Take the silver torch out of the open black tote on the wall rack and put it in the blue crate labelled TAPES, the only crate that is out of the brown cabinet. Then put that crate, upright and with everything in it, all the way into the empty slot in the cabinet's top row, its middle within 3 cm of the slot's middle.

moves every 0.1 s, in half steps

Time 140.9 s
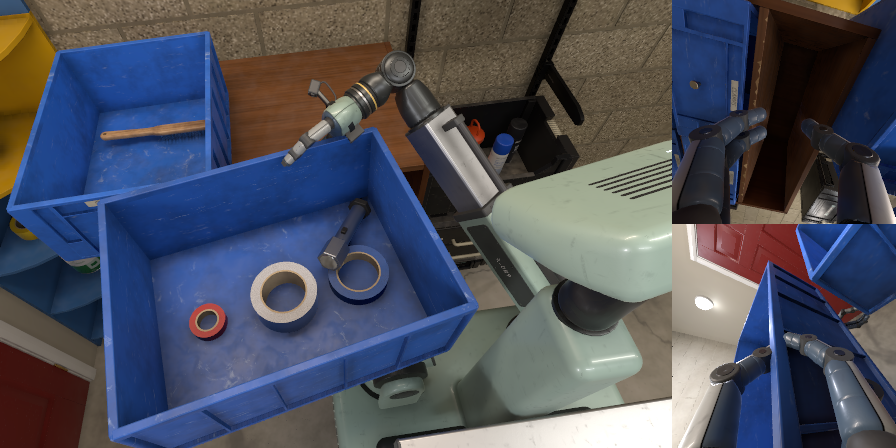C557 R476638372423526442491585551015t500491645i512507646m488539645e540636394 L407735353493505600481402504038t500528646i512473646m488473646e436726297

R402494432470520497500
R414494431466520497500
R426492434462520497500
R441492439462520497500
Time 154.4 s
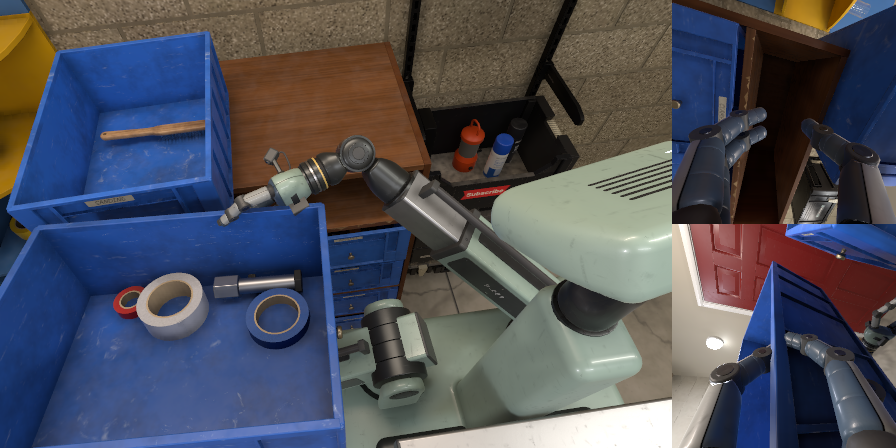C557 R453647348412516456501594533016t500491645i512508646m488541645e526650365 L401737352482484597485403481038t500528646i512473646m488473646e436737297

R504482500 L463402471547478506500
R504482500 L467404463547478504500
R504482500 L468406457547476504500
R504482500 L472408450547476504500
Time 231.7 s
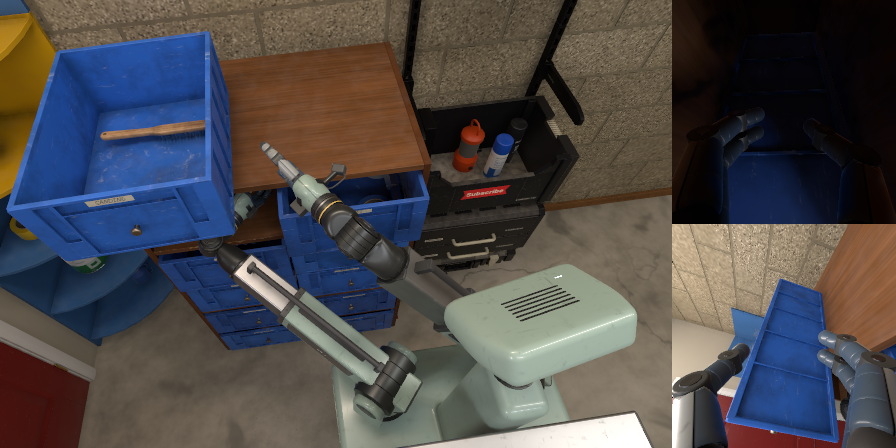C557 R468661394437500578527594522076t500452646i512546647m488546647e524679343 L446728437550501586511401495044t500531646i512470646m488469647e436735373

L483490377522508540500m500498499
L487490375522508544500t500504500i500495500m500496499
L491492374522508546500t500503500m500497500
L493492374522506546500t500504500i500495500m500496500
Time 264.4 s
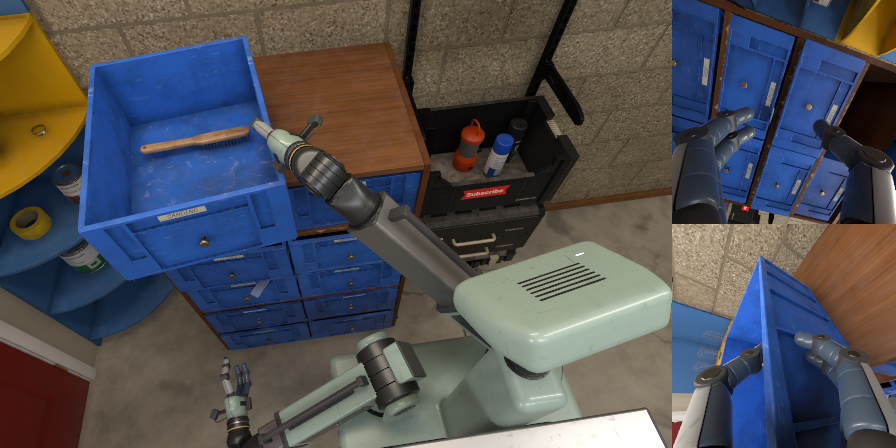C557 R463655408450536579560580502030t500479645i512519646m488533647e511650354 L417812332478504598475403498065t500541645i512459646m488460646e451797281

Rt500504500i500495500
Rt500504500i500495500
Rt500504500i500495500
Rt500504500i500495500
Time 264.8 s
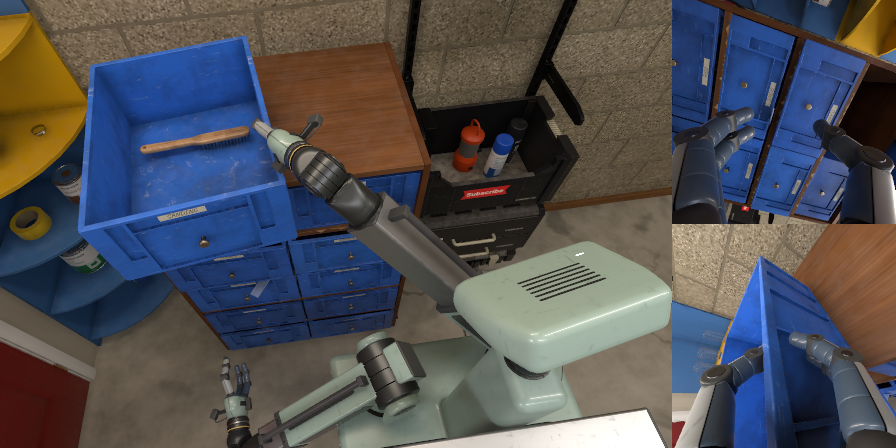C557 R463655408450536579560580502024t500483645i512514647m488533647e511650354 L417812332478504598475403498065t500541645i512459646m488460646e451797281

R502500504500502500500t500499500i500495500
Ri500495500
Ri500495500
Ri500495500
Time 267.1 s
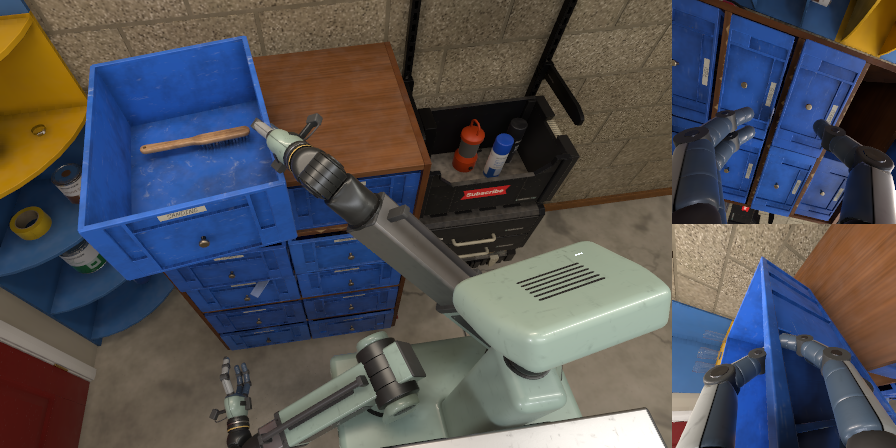C557 R462654408450535579560580503012t500488644i512502644m488531646e511650354 L417812332478504598475403498065t500541645i512459646m488460646e451797281

R504474500
R506476499507500513500
R506482499505500514500t500521489i500483490m500476494
R506484499506500518500
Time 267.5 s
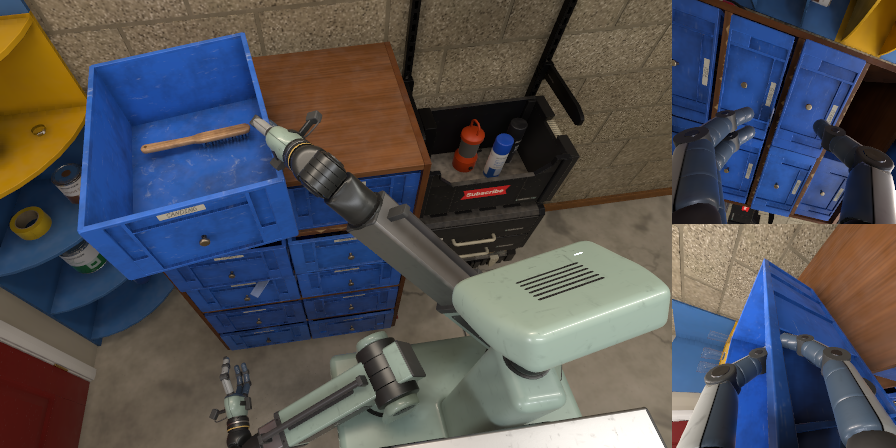C557 R462652408449533580559580505013t500488644i512503644m488533646e511649354 L417812332478504598475403498065t500541645i512459646m488460646e451797281

R506486499506500520500
R506488499504500522500
R506490499504500522500
R504492500504500522500
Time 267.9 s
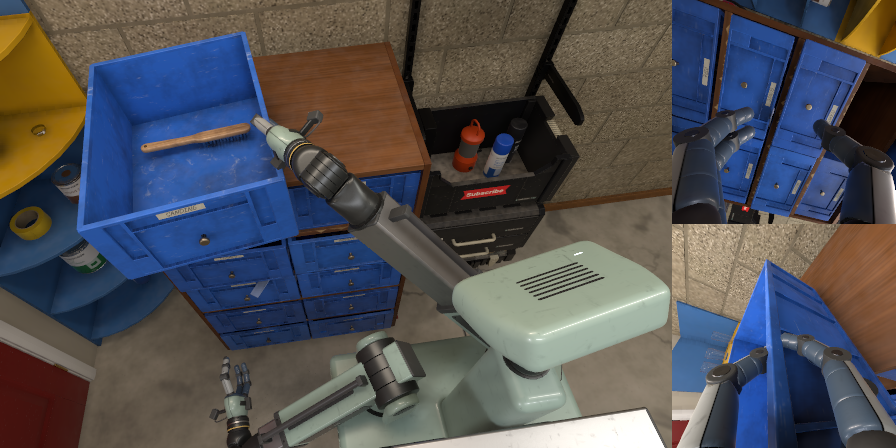C557 R463651408449531580558582505013t500488645i512503645m488534645e511649354 L417812332478504598475403498065t500541645i512459646m488460646e451797281

R504492502504500522500
hold
R504494502504500520500t500520489i500481489
R504494500504502520500
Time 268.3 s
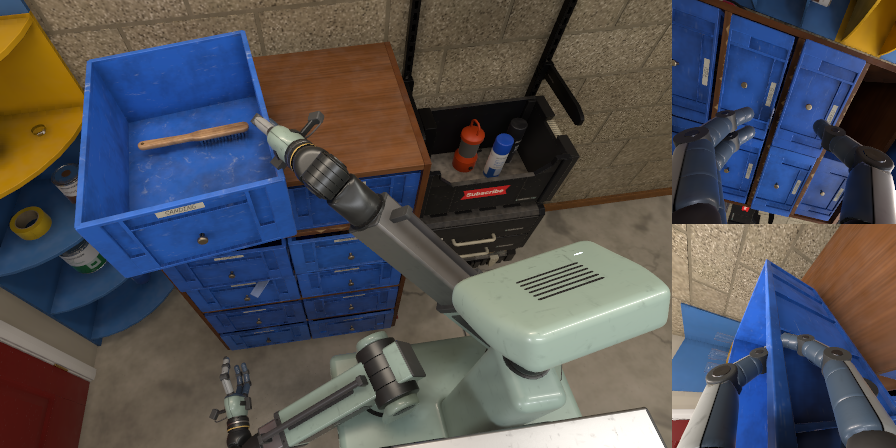C557 R462651408448530580556583506013t500488645i512503645m488534645e512650354 L417812332478504598475403498065t500541645i512459646m488460646e451797281

hold
R504492500
R504492500504500518500
hold
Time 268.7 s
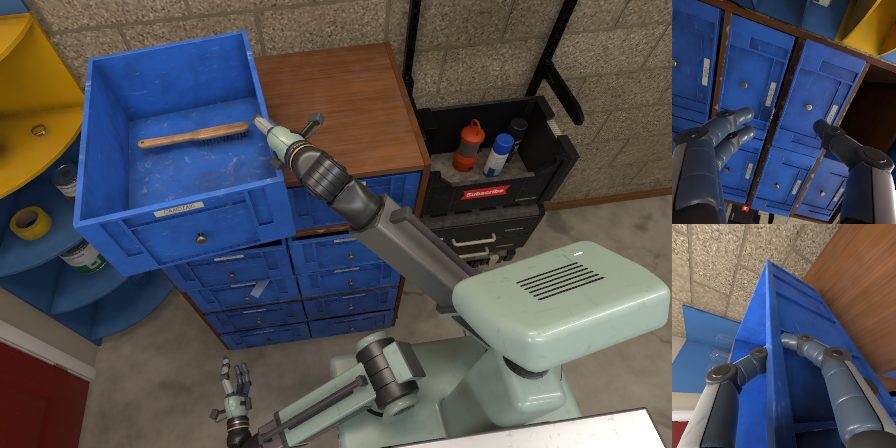C557 R462651408448529580555583505014t500488645i512503645m488534645e512651353 L417812332478504598475403498065t500541645i512459646m488460646e451797281

R503492490504498518500
R502492480504496518500
R499492466i500480488m500475496
R496492458504494518500
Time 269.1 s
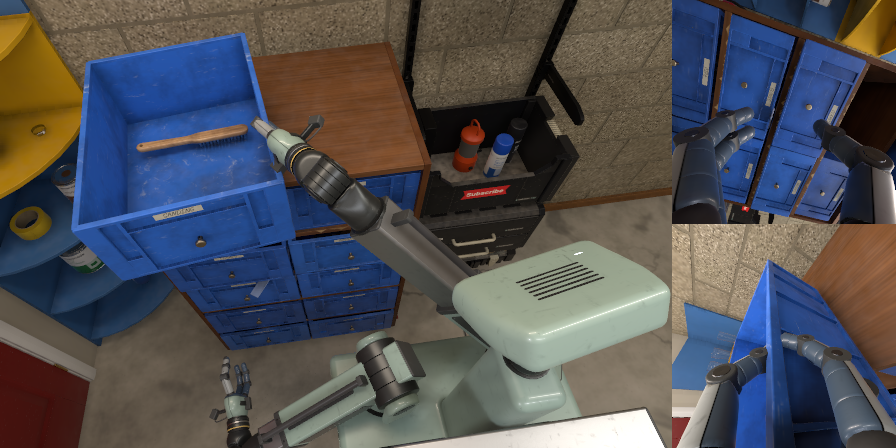C557 R462651405447529580554584506014t500488645i512503645m488535645e512651351 L417812332478504598475403498065t500541645i512459646m488460646e451797281

R496492450501492516500
R495492444501492516500
R494492434501490516500
R492492426503488516500
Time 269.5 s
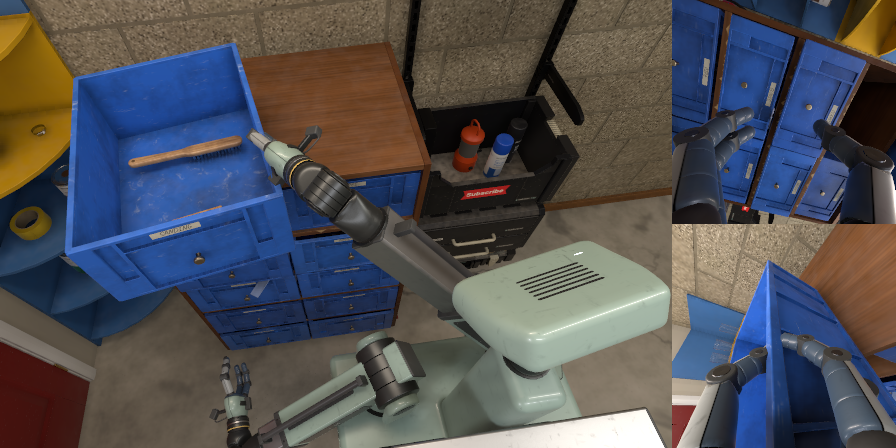C557 R461651397444529577555583508014t500488645i512503645m488535645e513651345 L417812332478504598475403498065t500541645i512459646m488460646e451797281

R491492418503486516500
R489492413503486516500
R488494405502484518500t500520488i500479487
R485494401502482518500
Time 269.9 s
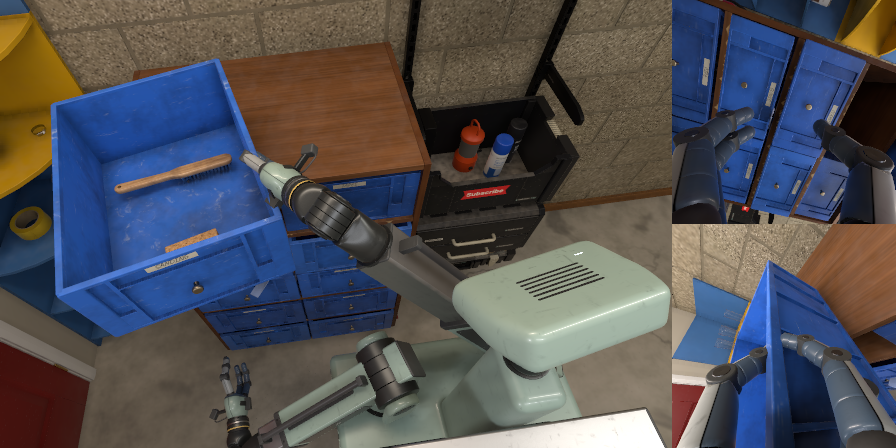C557 R458651383438529573554583513014t500488645i512503645m488535645e514651336 L417812332478504598475403498065t500541645i512459646m488460646e451797281

R483494397502478518500
R481494397501478516500
R479494395501476516500
R479494397501476516500
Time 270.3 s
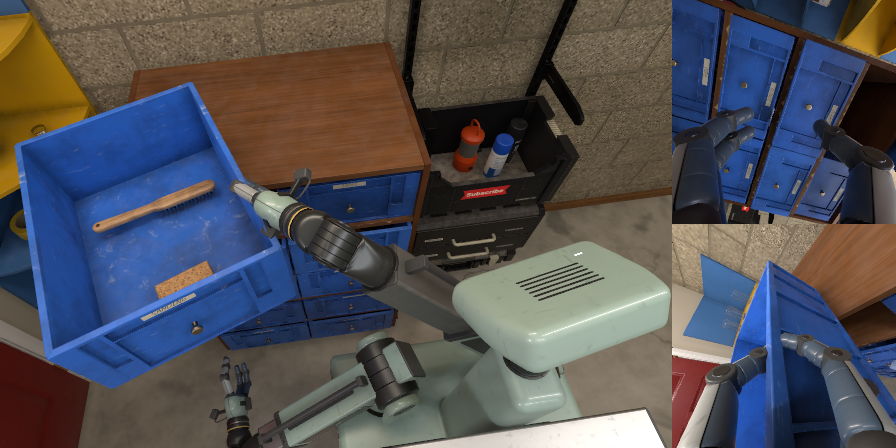C557 R455651366430529565552583519014t500488645i512503645m488535645e515651326 L417812332478504598475403498065t500541645i512459646m488460646e451797281

R477492398501478516500
R477492398499478516500
R475494398499478516500
R477496398500476518500i500478486
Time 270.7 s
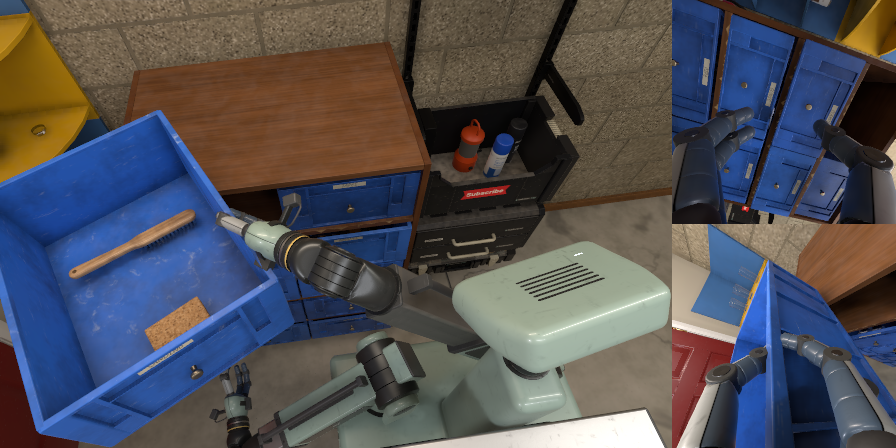C557 R451651350423529557550583526014t500488645i512503645m488535645e515652316 L417812332478504598475403498065t500541645i512459646m488460646e451797281

R480500405500476518500
R487510415497476516500
R497536436
R509564459
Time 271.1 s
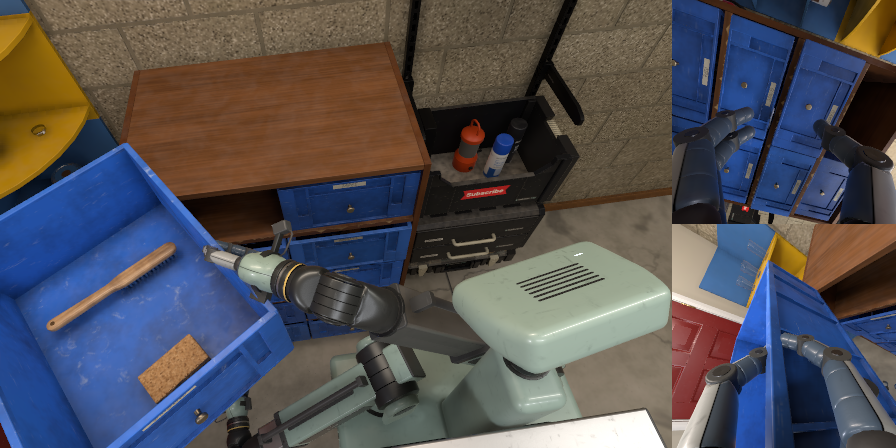C557 R448653335416528547546583533014t500488645i512503645m488535645e516654309 L417812332478504598475403498065t500541645i512459646m488460646e451797281

R519586482
R524594498
R528598504
R529598506
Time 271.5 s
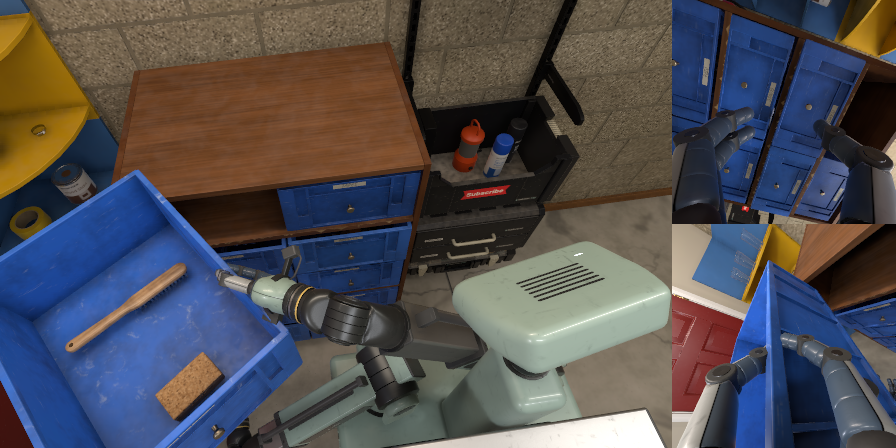C557 R450669333416528546545583534014t500488645i512503645m488535645e520668308 L417812332478504598475403498065t500541645i512459646m488460646e451797281

R529598506495500516500i500478485m500475497
R529596506
R529592506495502516500
R529586506495502516500
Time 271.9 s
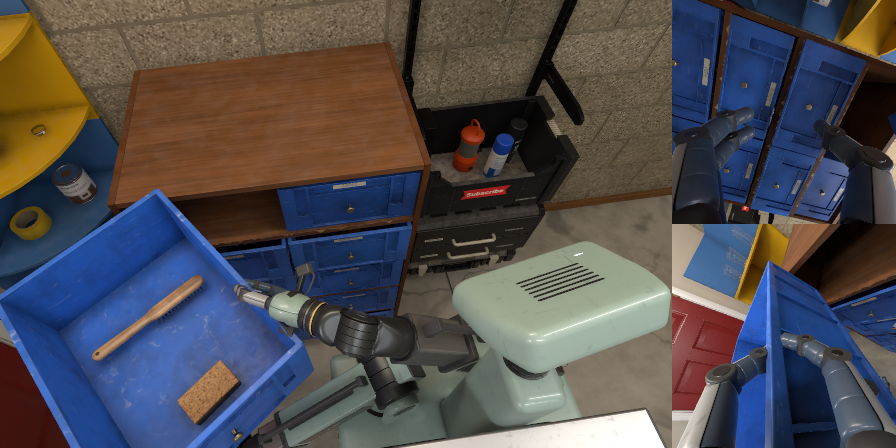C557 R454685333415527546545583534014t500488645i512503644m488536646e525684309 L417812332478504598475403498065t500541645i512459646m488460646e451797281

R526578504
R526570504
R524562504495502516500
R522556504i500477484
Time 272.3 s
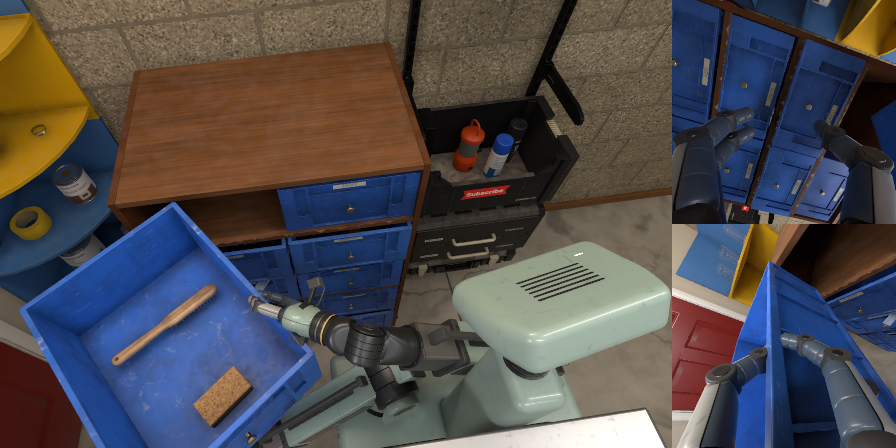C557 R458698333416527546545583534014t500488645i512503644m488536646e530696309 L417812332478504598475403498065t500541645i512459646m488460646e451797281

R521548506
R517540507495504516500
R515532507495504516500
R513522509495506516500
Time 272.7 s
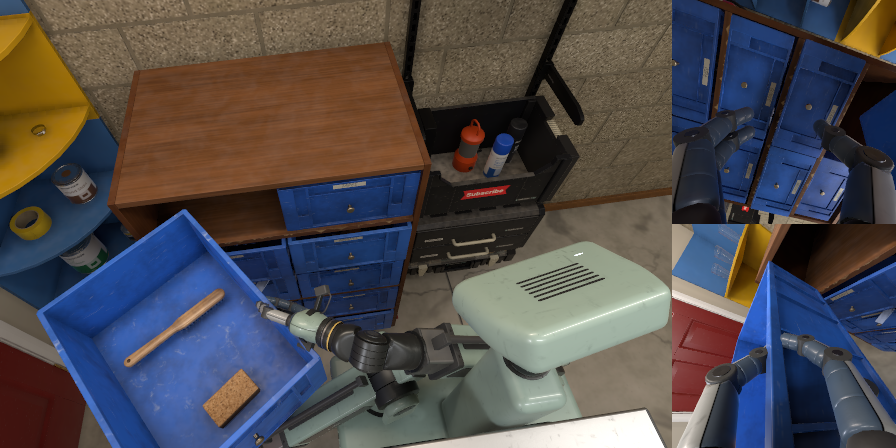C557 R460706334416527548545583534014t500488645i512503644m488536646e532703309 L417812332478504598475403498065t500541645i512459646m488460646e451797281

R511512507
hold
hold
hold
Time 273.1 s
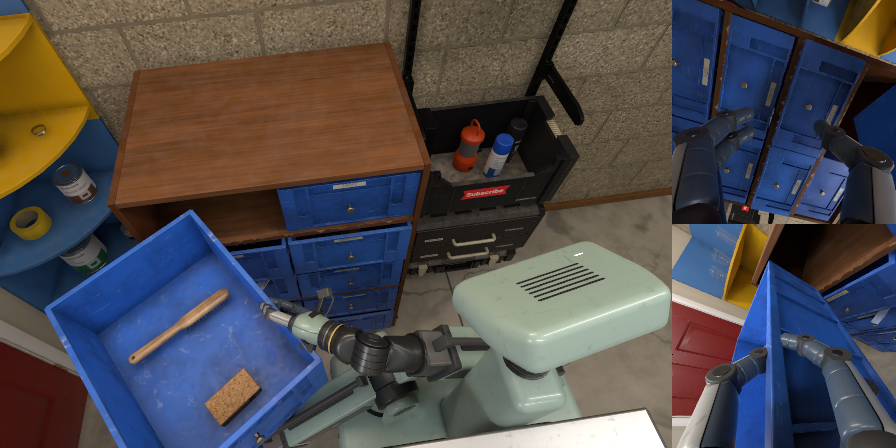C557 R461708334417527549546583533014t500488645i512503644m488536646e533705309 L417812332478504598475403498065t500541645i512459646m488460646e451797281

R504494504493500517500
R502492504491500517500
R504492506489502517500
R505492508
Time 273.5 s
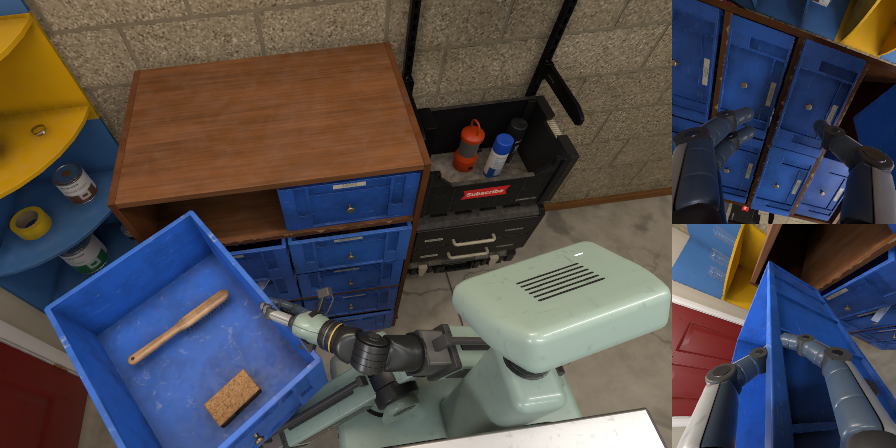C557 R461709335417528549546583531014t500488645i512503644m488536646e533705309 L417812332478504598475403498065t500541645i512459646m488460646e451797281

R509494511491506517500i500476483
R509496515491506517500
R511494517491508517500
R512494521491510517500
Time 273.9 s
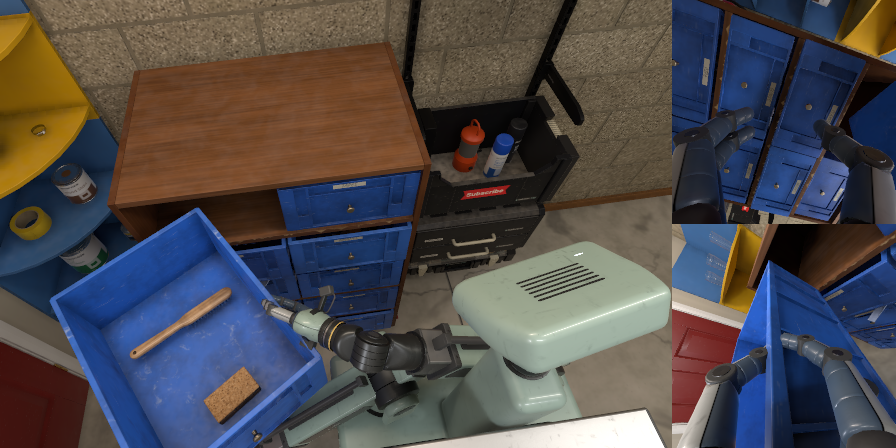C557 R462709336419528551547584528014t500488645i512503644m488536646e533705309 L417812332478504598475403498065t500541645i512459646m488460646e451797281

R514494523493512517500
R516494525493512517500
R518494527495514516500
R522494528495516516500
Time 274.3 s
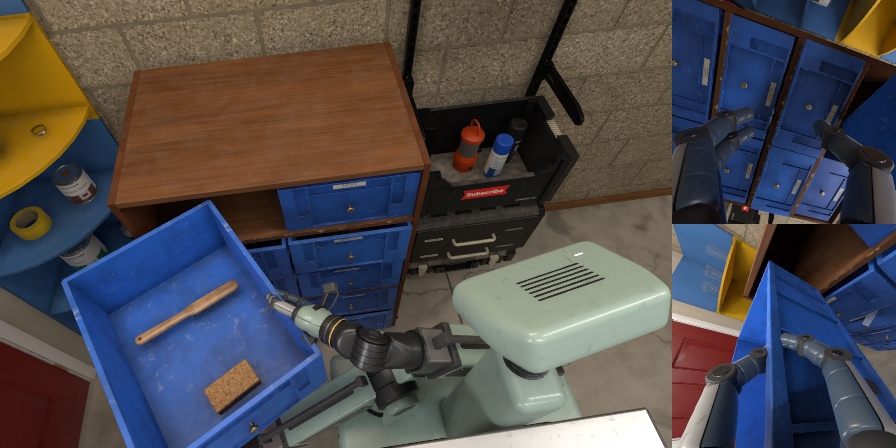C557 R464709340422529556548584524014t500488645i512503644m488536646e533704310 L417812332478504598475403498065t500541645i512459646m488460646e451797281

R527492530495516516500
R531492531496518518500
R535492531498518518500
R541494529497518516500
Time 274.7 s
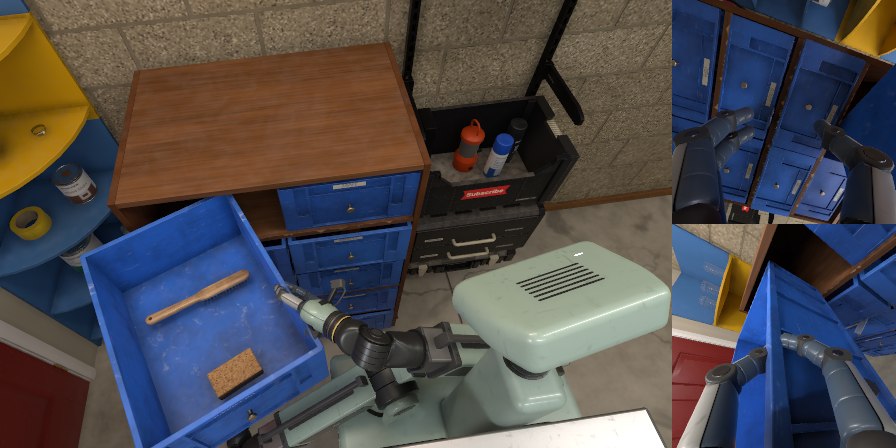C557 R468709345427529562550585519015t500488645i512503644m488536646e534705310 L417812332478504598475403498065t500541645i512459646m488460646e451797281

R546494526497518516500
R550494522497516516500
R550492520497514516500
R546492516497512516500
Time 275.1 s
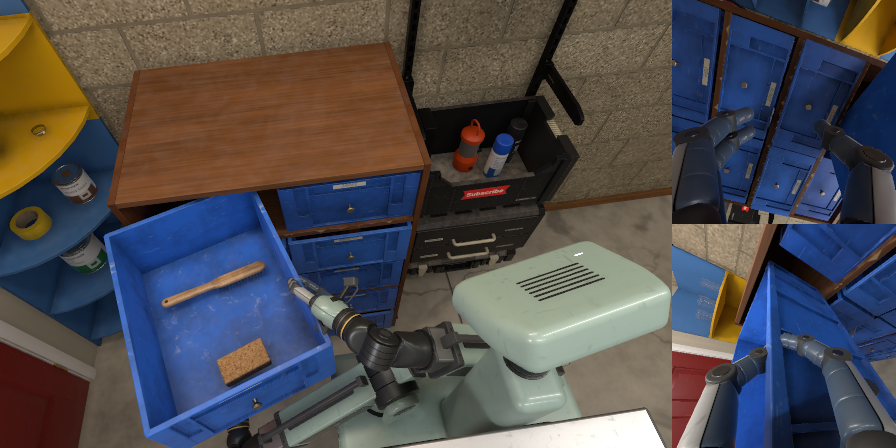C557 R475709348433529568551585514015t500488645i512503644m488536646e537705310 L417812332479504598475403498065t500541645i512459646m488460646e451797281

R535492515497512516500t500520489i500475482
R523492512498510518500
R511492509500510518500
R505492508500510518500
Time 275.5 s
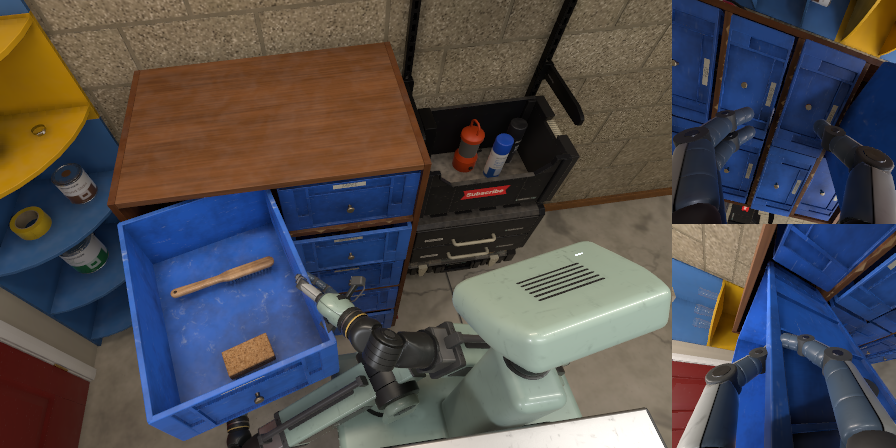C557 R478709350437529572552585511015t500488645i512503644m488536646e538705310 L417812332478504598475403498065t500541645i512459646m488460646e451797281

R501492506501508516500
R500494504501506516500
hold
R502492502502502518500
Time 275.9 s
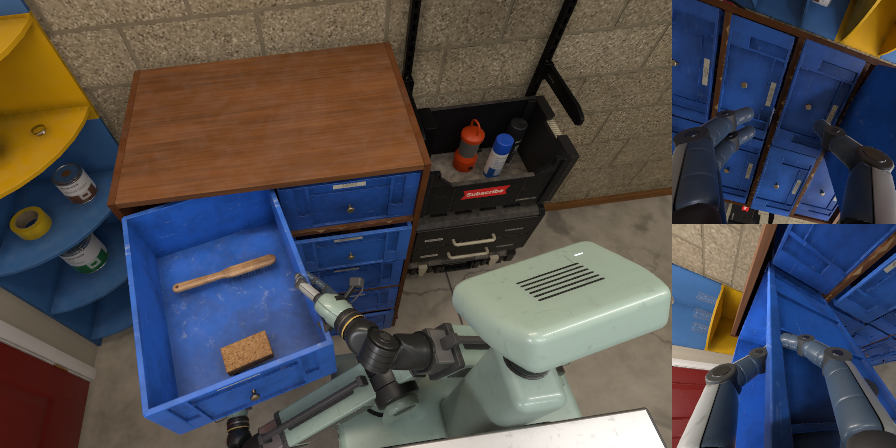C557 R478709350439529574553584510015t500488645i512503644m488536646e536705309 L417812332478504598475403498065t500541645i512459646m488460646e451797281

R502492502502502518500
hold
hold
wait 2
R504492502503500516500
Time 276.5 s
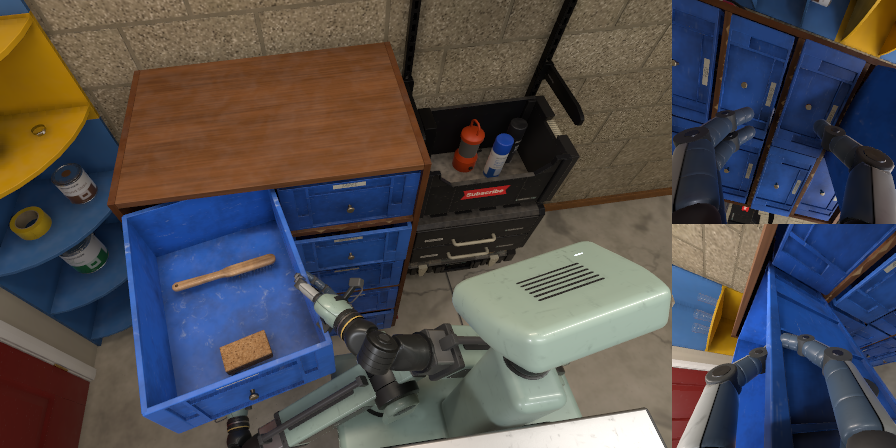C557 R478709350439529574552585510015t500488645i512503644m488536646e536705309 L417812332478504598475403498065t500541645i512459646m488460646e451797281

hold
hold
R504494500504502518500i500474481m500475497
R504494498506502518500
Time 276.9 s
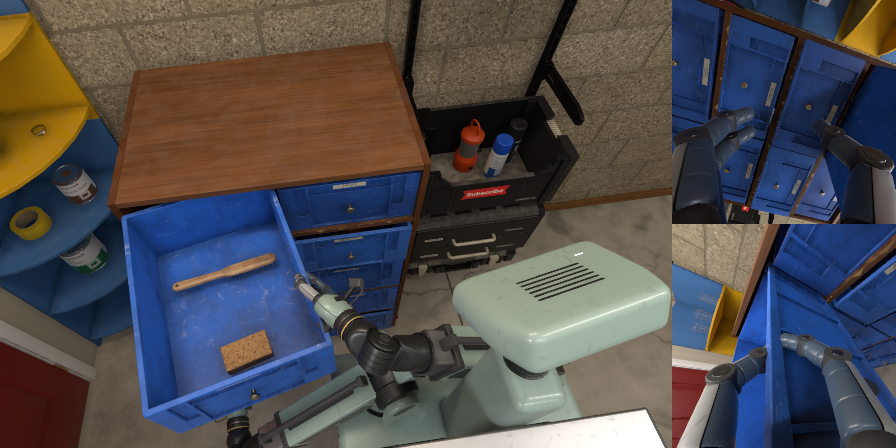C557 R478709350439528574553584511015t500488645i512503644m488536646e536705309 L417812332478504598475403498065t500541645i512459646m488460646e451797281

hold
R502494500505504516500
R498494504505504516500
R495492506503506516500
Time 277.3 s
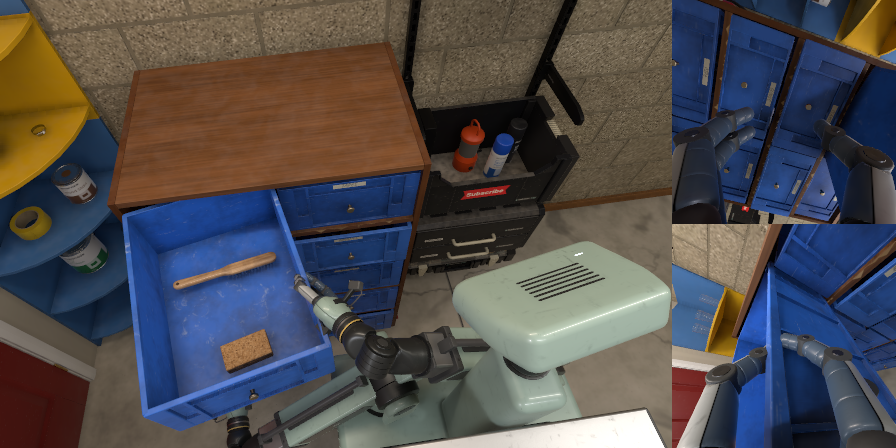C557 R478709350441527576553584512015t500488645i512503644m488536646e535706308 L417812332478504598475403498065t500541645i512459646m488460646e451797281

R491492509503506516500
R489492509502506518500
R491492509502506518500
R491492509
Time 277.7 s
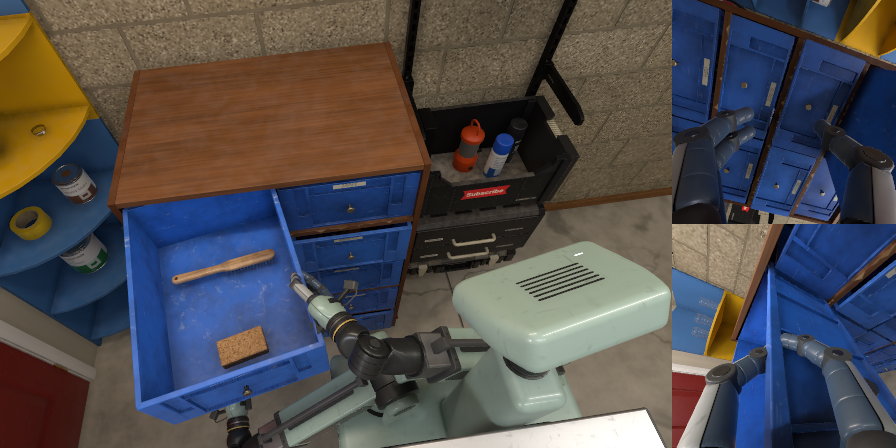C557 R476709351443526578553584511015t500488645i512503644m488536646e532706308 L417812332478504598475403498065t500541645i512459646m488460646e451797281

hold
hold
R500494504503502516500
hold
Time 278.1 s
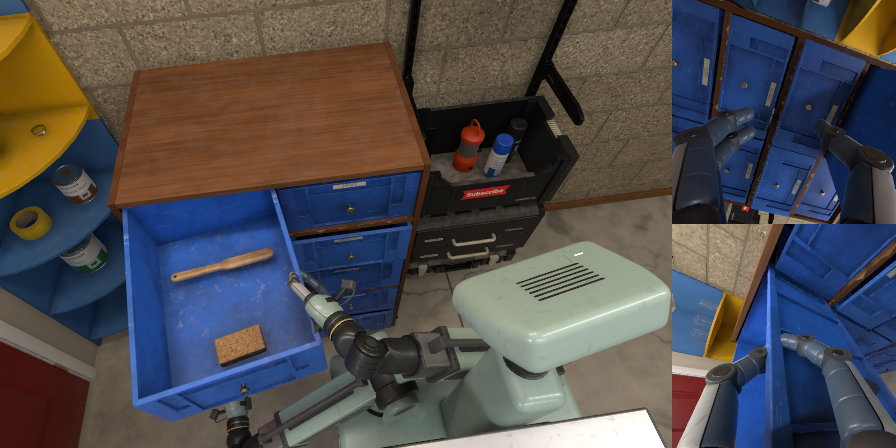C557 R475709351444526578553584510015t500488645i512503644m488536646e531705308 L417812332478504598475403498065t500541645i512459646m488460646e451797281

hold
R504492502
hold
R502492502
R498492504502502518500
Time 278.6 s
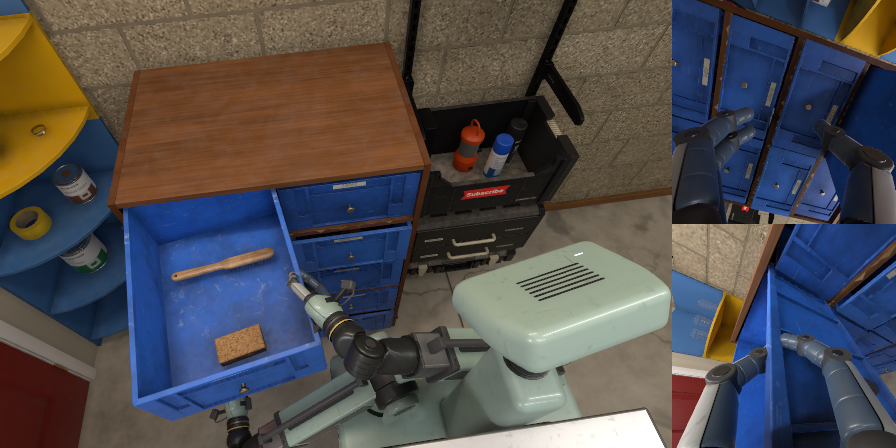C557 R475709351444526579554584510015t500488645i512503644m488536646e530705308 L417812332478504598475403498065t500541645i512459646m488460646e451797281

R495492508502504518500
R491492511502506518500
R487492513502508518500
R483492513502508518500
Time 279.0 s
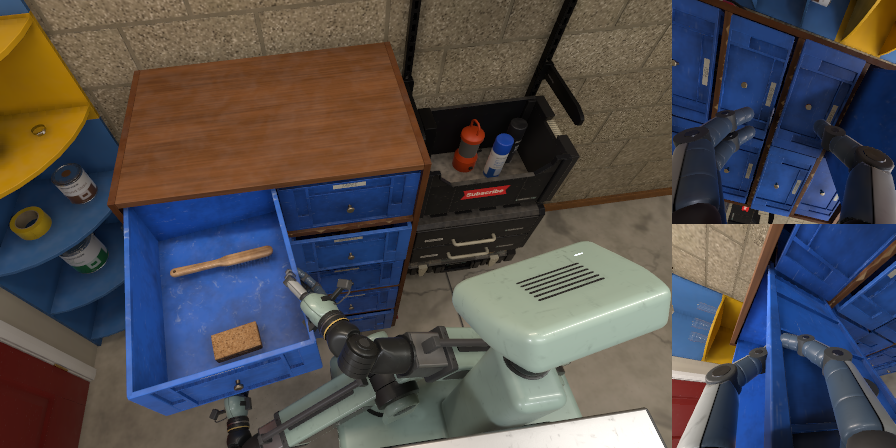C557 R473709353446526580553584508015t500488645i512503644m488536646e528705308 L417812332478504598475403498065t500541645i512459646m488460646e451797281

R479492518502508518500
R476492522501510516500
R474494530501510516500
R471494539503512516500
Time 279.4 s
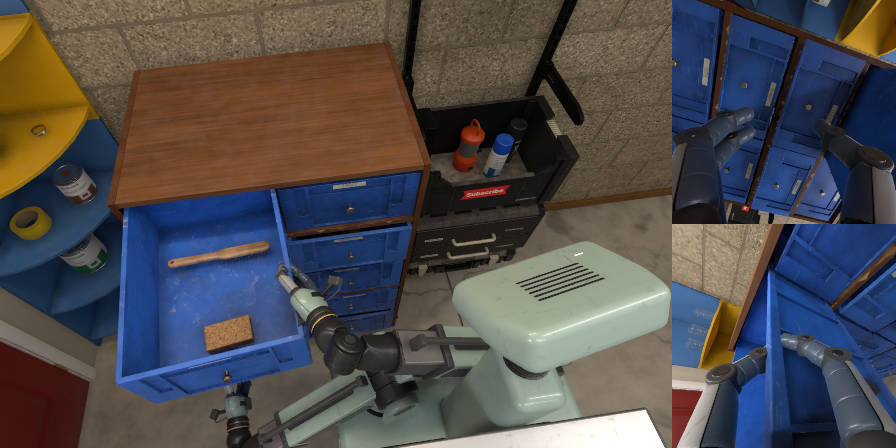C557 R468709356450527582554584505015t500488645i512503644m488536646e522704309 L417812332478504598475403498065t500541645i512459646m488460646e451797281

R472494549504512518500
R473492561504510518500
R476492570504508518500
R479492578503508516500
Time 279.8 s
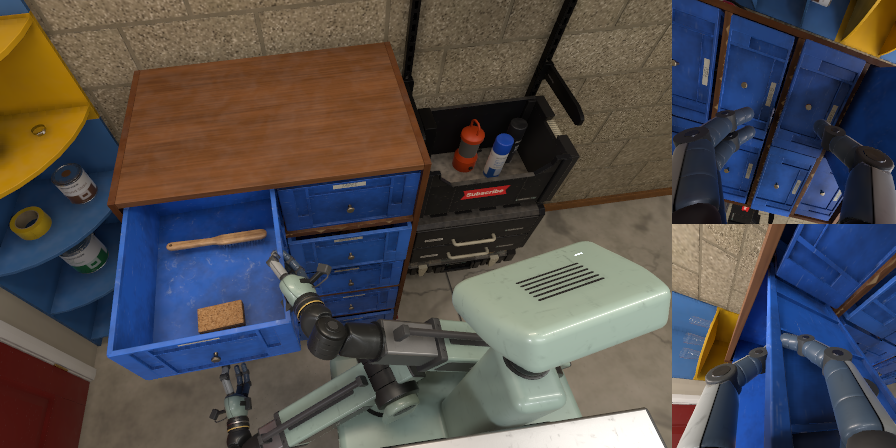C557 R463709365454527585554584502015t500488645i512503644m488536646e515704314 L417812332478504598475403498065t500541645i512459646m488460646e451797281

R481492584
R483492588
R488492589506504518500
R489492587
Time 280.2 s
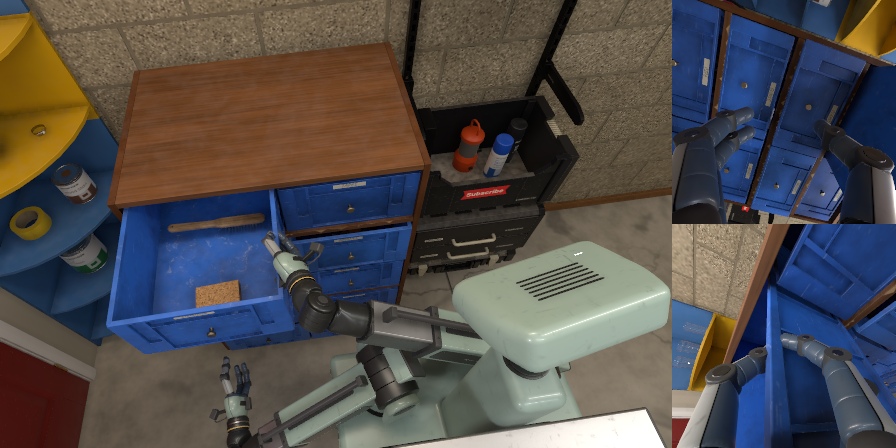C557 R460709379456527586554584501015t500488645i512503644m488536646e510703324 L417812332478504598475403498065t500541645i512459646m488460646e451797281

R491492585
R493492581503502516500
R492494575503502516500
R494494569
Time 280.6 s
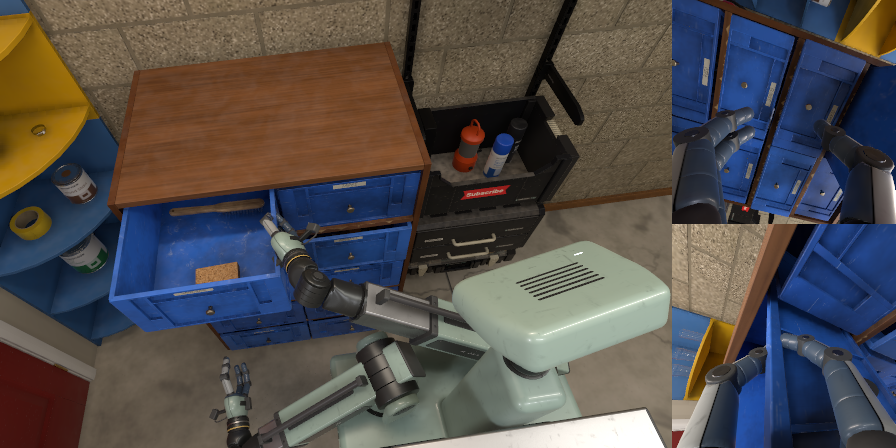C557 R458709391457527586554584500015t500488645i512503644m488536646e507703335 L417812332478504598475403498065t500541645i512459646m488460646e451797281

R495496561503502516500
R498500550503502514500
R499504536501502512500
R502504522
